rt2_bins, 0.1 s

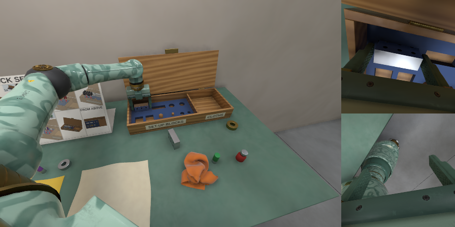R 298 -285 1107, 0 0 -100, 0 -100 0, 110. L 559 411 908, -2 -1 -100, 62 -79 0, 86. Base. Head 26 43. Camera 154 36 1346, 66 32 -68, 43 -90 0

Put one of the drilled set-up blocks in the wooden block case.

0 128 128 128 128 128 128 0 128 128 128 128 128 128 44 128 128 128 128 128
